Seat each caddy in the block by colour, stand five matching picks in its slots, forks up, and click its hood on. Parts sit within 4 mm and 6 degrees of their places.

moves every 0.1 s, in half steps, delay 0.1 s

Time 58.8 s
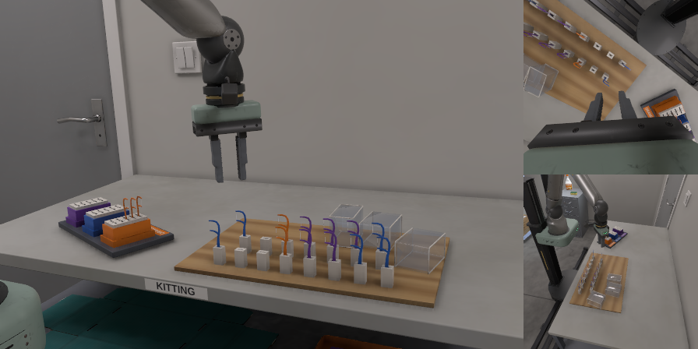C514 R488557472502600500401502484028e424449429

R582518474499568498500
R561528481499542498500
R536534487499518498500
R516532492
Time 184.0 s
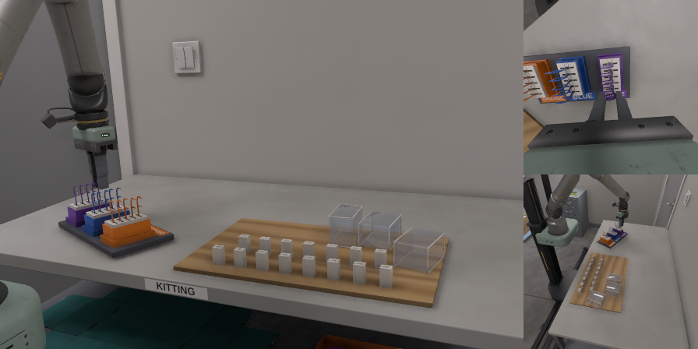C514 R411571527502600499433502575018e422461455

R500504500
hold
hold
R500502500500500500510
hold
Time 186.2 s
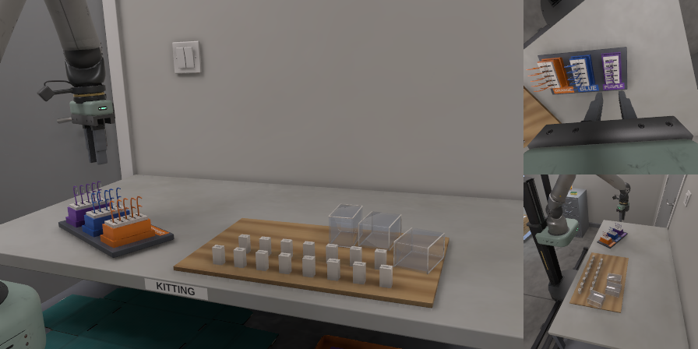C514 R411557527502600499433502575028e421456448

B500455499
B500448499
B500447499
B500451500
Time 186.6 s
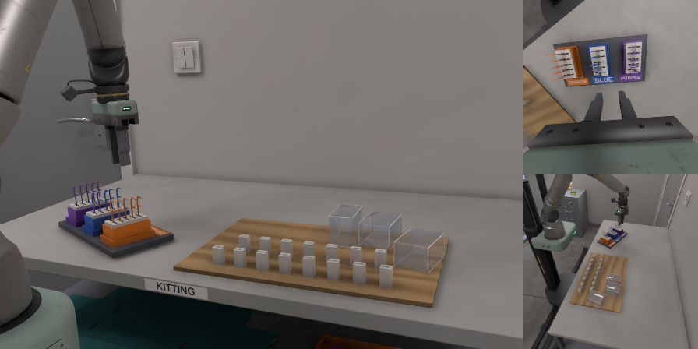C514 R428558520502600499434502575028e437456441

B500461500
B501476500
R496500501
hold
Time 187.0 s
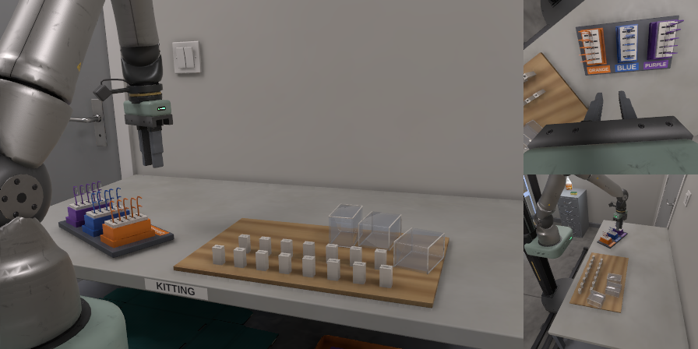C514 R444557512502600499434502575028e453456434

hold
hold
hold
hold
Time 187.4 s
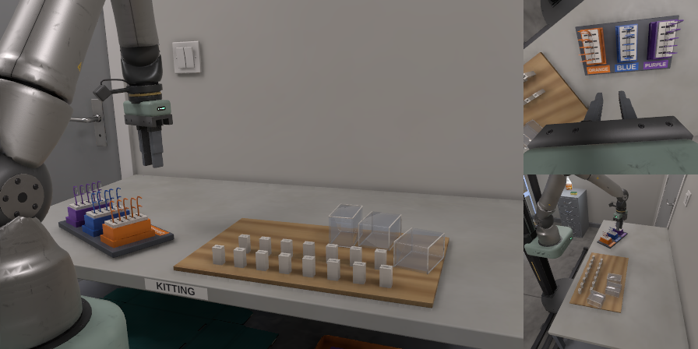C514 R443557513502600499434502575028e452456434

R515500495500504500540
R532500489500510500540
R557500480500520500540
R580500474500528500527
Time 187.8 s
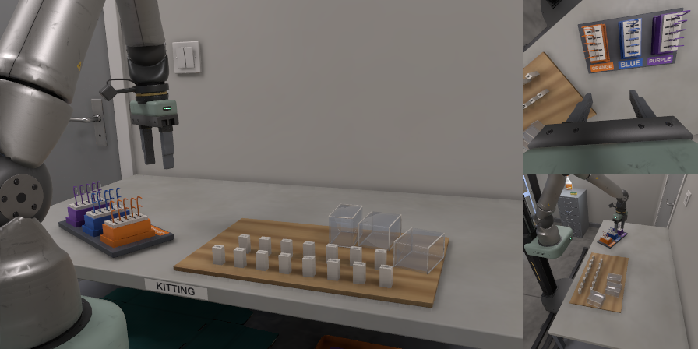C514 R448557511502600499438502578070e453456433

R597500468501534502500
R604500464501538502500
R608500462500540500500
R608500464500540500500
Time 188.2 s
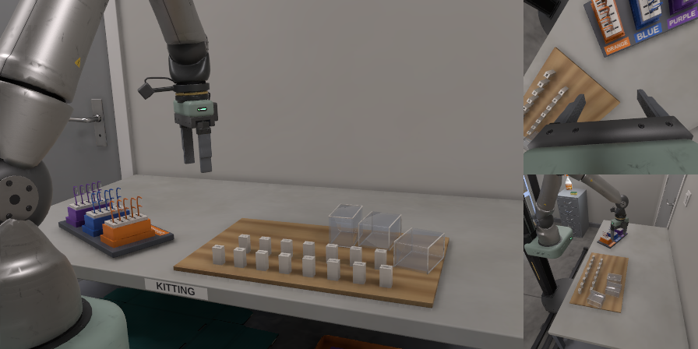C514 R470558504500600499461501592095e458455427

R608500464502540499500
R608500462502538499500
R608500462500538500500
R608500464500540500500
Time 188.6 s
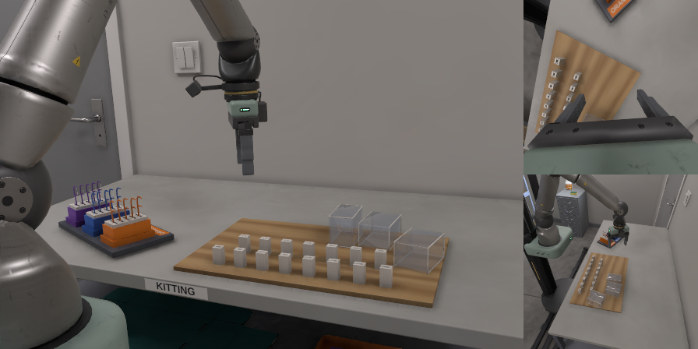C514 R494557496500600500490500599095e463455423

R608500464499540498500
R608500464499538498500
R606508465500538500500
R602516464502538499500
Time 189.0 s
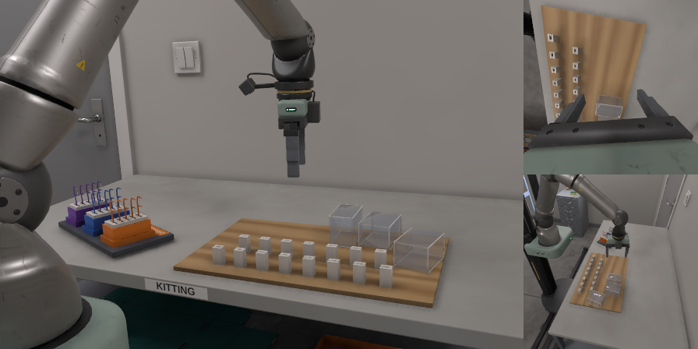C514 R518558488500600499520501598095e471458422

R587528470502528499500
R567540479500516500500
R540546488499508498500
R517542494
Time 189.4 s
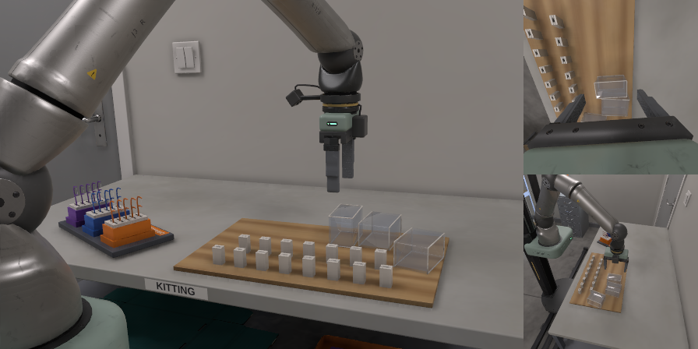C514 R535565483499600500538500592095e481465422

R503532497
R500524500
R498514501
R500508500
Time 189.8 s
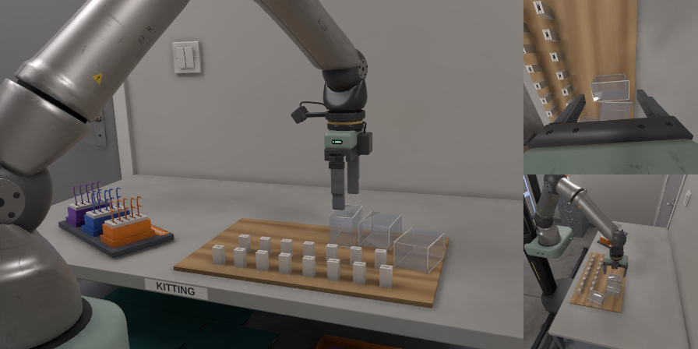C514 R536571482500600500538500592095e484468424

hold
hold
hold
R500510500
R499522498501502502500
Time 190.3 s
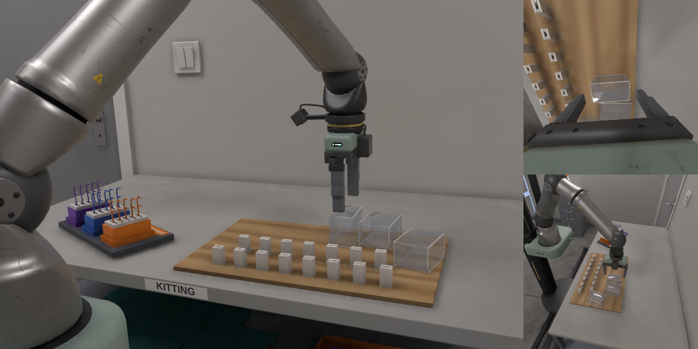C514 R536572482500600500538500592095e484468424

R499534498
R500540500
R498536501
R498526501
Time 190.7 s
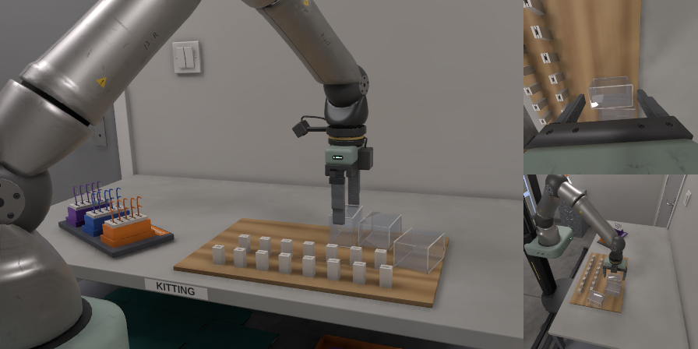C514 R536579482499600500539500592095e486471425

R500512500
hold
hold
R500500500500500500478
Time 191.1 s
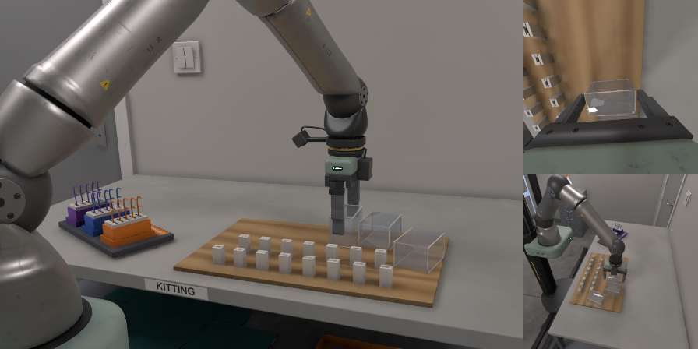C514 R536582482500600500539500592095e487472426

hold
hold
hold
R500498500
R500484500
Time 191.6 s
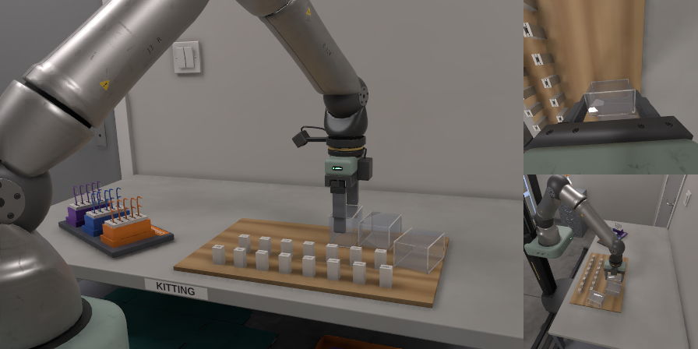C514 R536582482499600500539500592077e487472426

R500462500
R494432502
R487410505500502500500
R467400509500506500500
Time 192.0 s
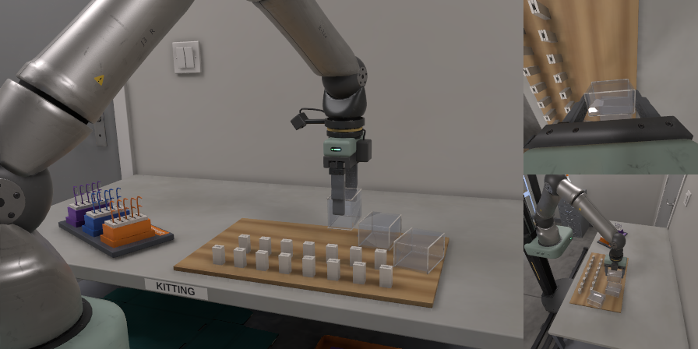C514 R535571482500600500539500592077e484468424

R446404517500508500500
R420426526500510500500
R399454533498512501500
R388478537498512501500
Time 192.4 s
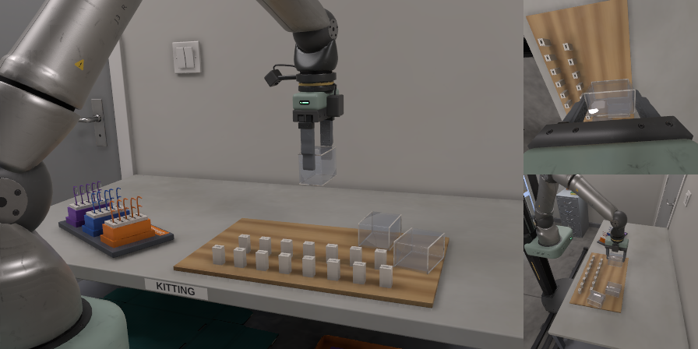C514 R521553486500600501546500589077e473459421

R386494538500512500500
R385500536501512502500
R385500536501512502500
R385500536500512500500
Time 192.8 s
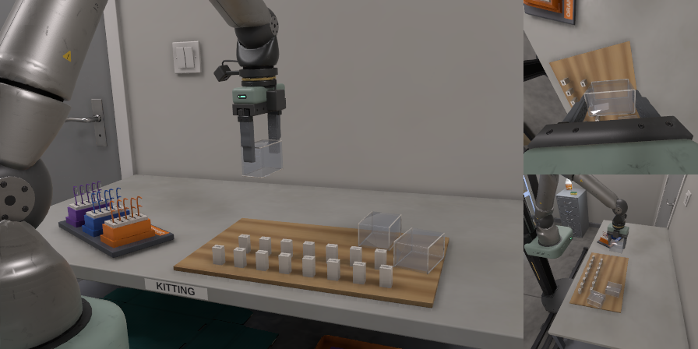C514 R496552494500600500554500584077e460453422

R385500536500512500500
R384500538500512500500
R384500538500512500500
R385500536501510502500
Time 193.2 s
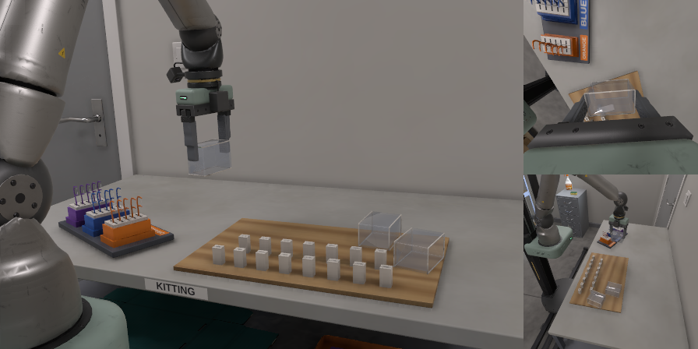C514 R470551502500600500562500579077e451451424

R385500536501510502500
R385498536500512500500
R384500538500512500500
R384500538501512502500
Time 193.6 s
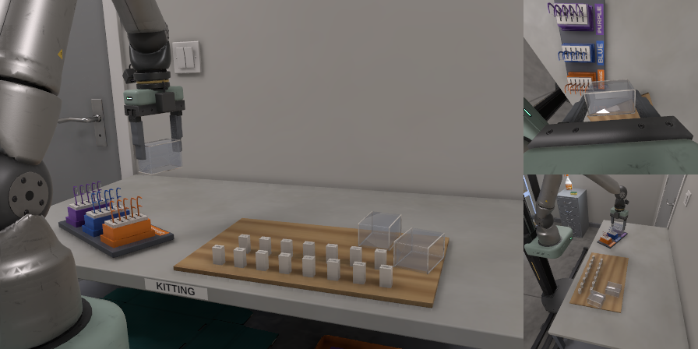C514 R445551510500600500568500573077e444451429

R385500536500512500500
R387500535500510500500
R392500536500506500500
R407504530501504502500
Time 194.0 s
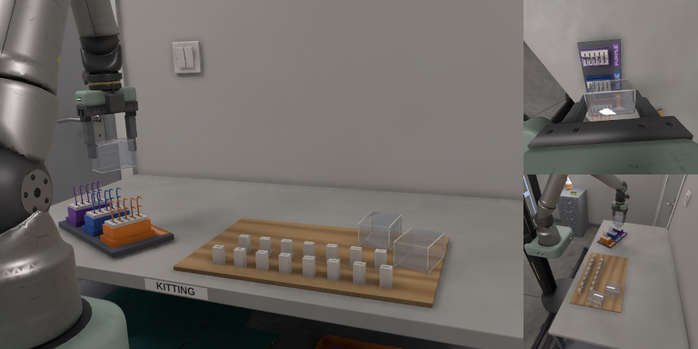C514 R419551518500600500574500567077e436454436

R426508524
R452518515
R477528506
R492522503
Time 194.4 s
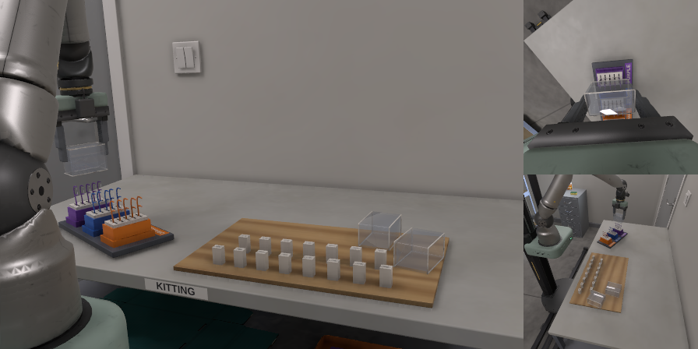C514 R405554522500600500575500566077e431458443

R498514501
R500508500
R500504500
hold
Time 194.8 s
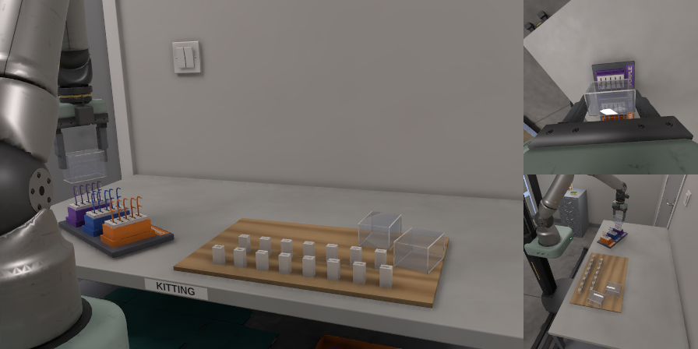C514 R405557522499600500575500566077e430459445

hold
R502508499
R502516499499500498500
R500528500
R500536500
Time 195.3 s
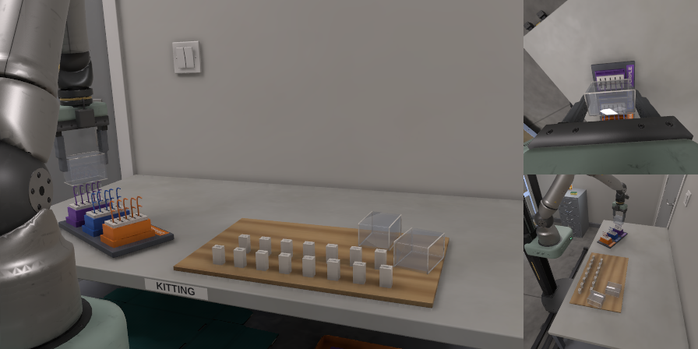C514 R405559522500600500575500566077e430460446

R503540501
R502538499
R500528500
R500516500
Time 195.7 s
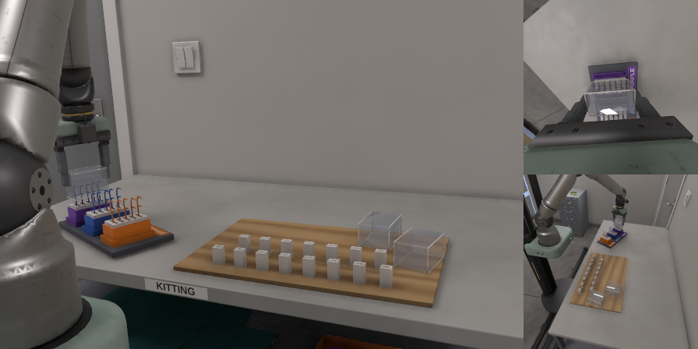C514 R405568522500600500575500566077e430462449

R500506500
hold
R500500500
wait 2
R498502501
R498504501501498502500
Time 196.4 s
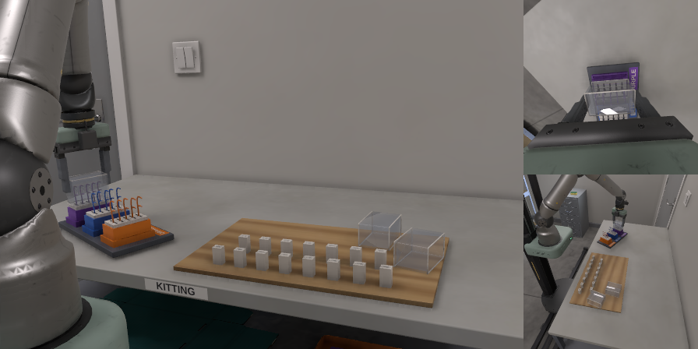C514 R405570522500600500575500566077e430463450

R500508500
R499510498500500500500
R500508500
hold
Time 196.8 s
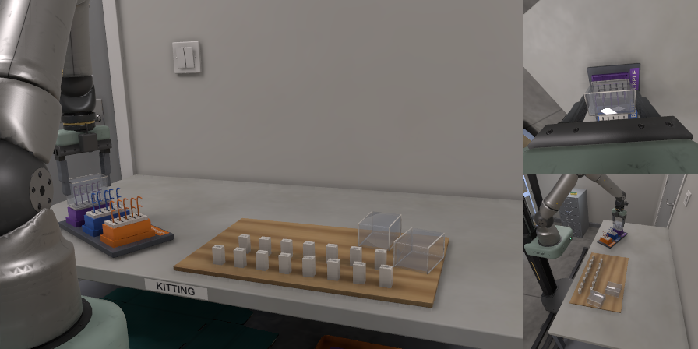C514 R405571522500600500574500567077e430464451

hold
hold
R500508500
R500514500
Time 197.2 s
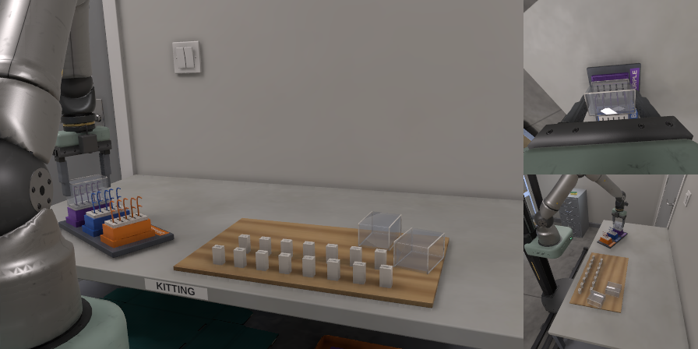C514 R405572522500600500574500567077e430464451

R500518500
R500522500
R500524500
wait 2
R499528498497500499504
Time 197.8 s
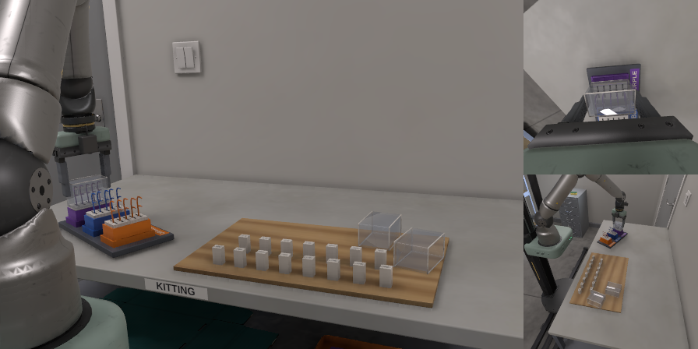C514 R405572523500600501574500567077e430464451

R499532498
hold
hold
hold
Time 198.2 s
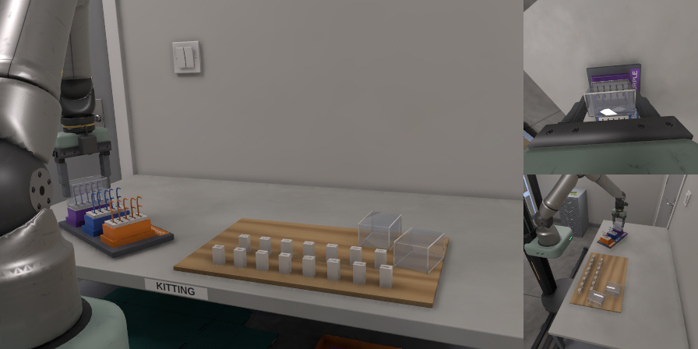C514 R405572523500600501574500567077e430464451

hold
hold
R501522497
R501514497500500500500
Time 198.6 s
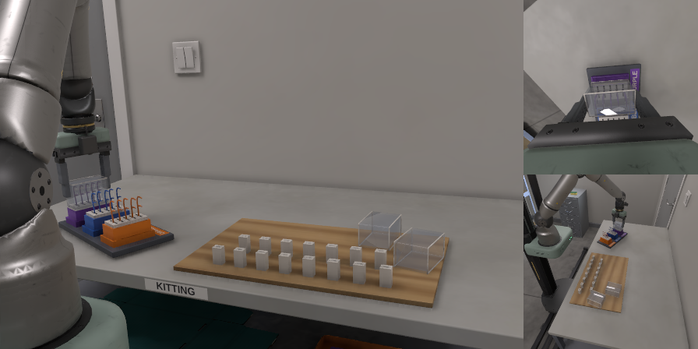C514 R405572523500600501574500567077e430464451

R501512497
hold
hold
hold
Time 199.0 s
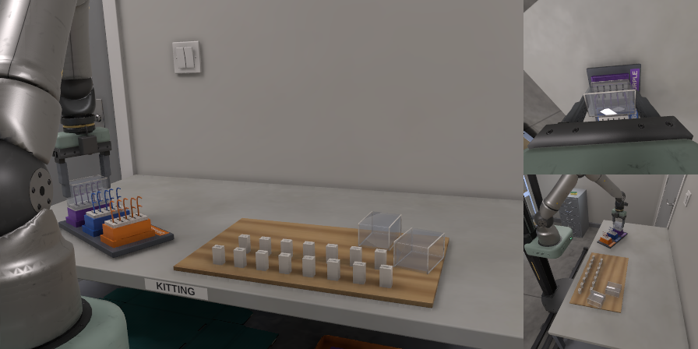C514 R405572523499600501574500567077e430464451

hold
R500500500500500500500
hold
hold
hold
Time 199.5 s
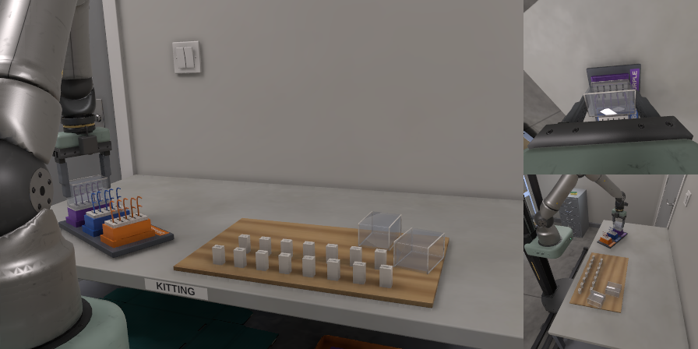C514 R405572523499600501574500567077e430464451

R500500500500500500519
hold
hold
hold
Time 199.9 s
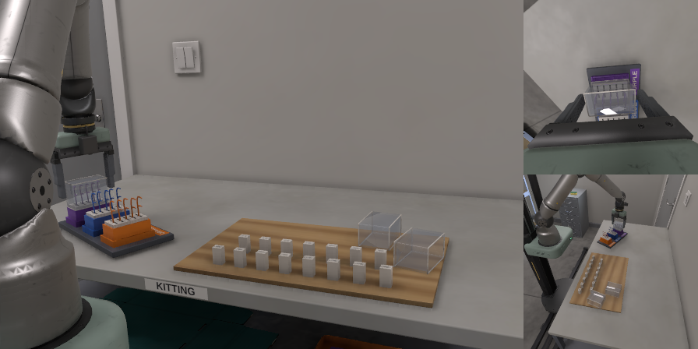C514 R405572523499600501574500567096e430464451

R500498500
R500488500497500499500
R501472497
R507450495500500500500
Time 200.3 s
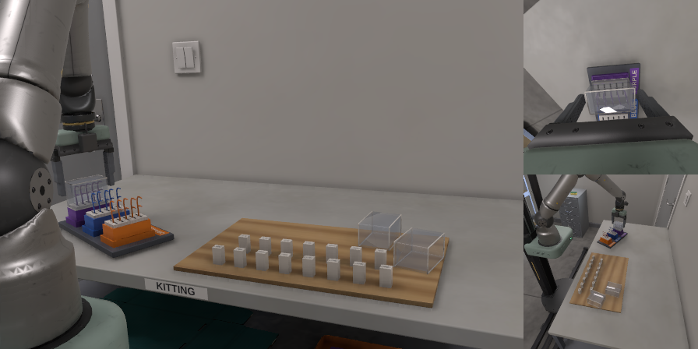C514 R405570522500600500574500567096e430464450

R522436490
R553446477497498497500
R580464463494498494500
R601480454490498491500
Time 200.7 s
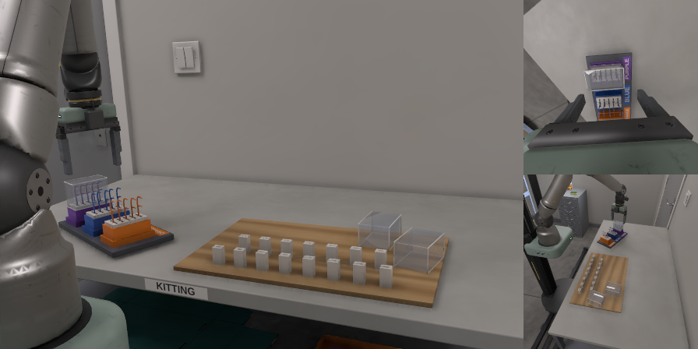C514 R413559519501600499574500568096e432458443

R609492449488496489500
R614500450485494488500
R615500447485494486500
R614500450487496486500
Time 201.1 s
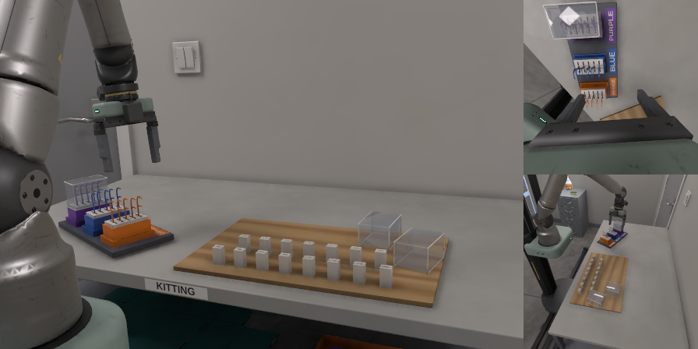C514 R437557508510599490571500570096e438454436

R613500448487496486500
R614500450487494486500
R613498448487494486500
R613498448487496488500
